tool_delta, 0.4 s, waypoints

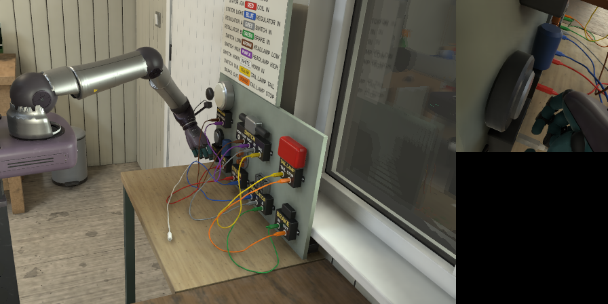R -23 693 1562, 34 93 15, 38 0 -92, 8, tips 17 30 107, 18 64 108, 7 43 71, -10 41 61, -22 40 55. Base. Camera 742, 3 39 92, 100 -7 0

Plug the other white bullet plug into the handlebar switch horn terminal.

R497500494500500500501t501498500i500501500m500500503r500500504l500500503 B500500500
